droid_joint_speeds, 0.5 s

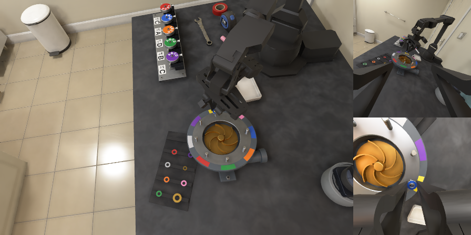R joints 50 6 109 -5 66 -162, 304 -203 890, 5 -7 -100, 56 -82 8, 15. L joints 29 -13 138 98 57 77, 274 158 1019, 4 -98 -21, -93 -12 34, 66. Camera 357 120 1438, 10 -49 -87, -99 2 -12

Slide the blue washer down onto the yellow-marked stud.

[0.00, 0.02, 0.00, 0.00, 0.01, 0.00, 0.84, 0.00, 0.00, 0.00, 0.00, 0.00, 0.00, 0.00]
